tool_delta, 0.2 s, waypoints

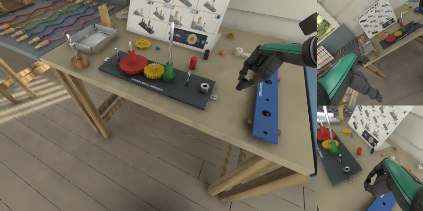R 235 278 305, -34 94 -2, -7 0 100, 6, tips 15 31 124, 16 59 125, 6 45 65, -10 42 57, -22 41 52. L -448 49 204, 9 100 -3, -44 1 -90, 96, tips 15 12 123, 21 -106 124, 4 -106 125, -13 -107 122, -28 -104 102. Base. Head 0 34. Camera 356, 0 79 61, 100 0 0

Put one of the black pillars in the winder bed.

R500502501500500500494t500508498i501494498m500500500r500499501l501499501 L498499501500500500500 B472490498 E500500
